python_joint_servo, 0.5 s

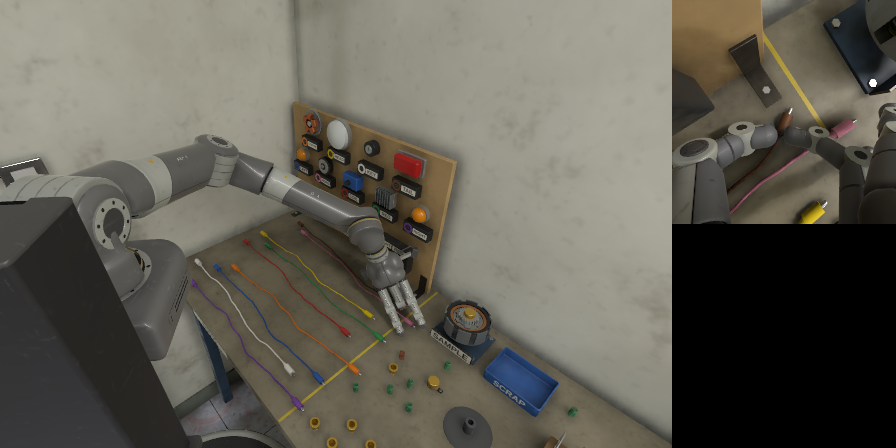R joints 10 101 -65 89 -66 -46 -94, 352 -571 12, -10 -42 -90, -99 -1 11, 6, tips 0 -20 157, 30 113 166, 0 10 158, -30 111 168. Torso joints 933. Base. Camera -367 -329 798, 82 -6 -58, -7 -100 0
arm.servo_j([0.171, 1.755, -1.137, 1.558, -1.150, -0.806, -1.646])
arm.gripper.move(0.006)
arm.move_thumb(0.000, -0.020, 0.157)
arm.move_index(0.030, 0.113, 0.166)
arm.move_middle(0.000, 0.010, 0.158)
arm.move_ring(-0.030, 0.111, 0.168)
torso.move(0.933)
base.move(0.000, 0.000, 0.000)

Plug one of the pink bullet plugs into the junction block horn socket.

arm.servo_j([0.165, 1.718, -1.128, 1.610, -1.279, -0.817, -1.386])
arm.move_thumb(0.000, -0.016, 0.157)
arm.move_index(0.030, 0.124, 0.158)
arm.move_middle(0.000, 0.013, 0.160)
arm.move_ring(-0.030, 0.124, 0.157)
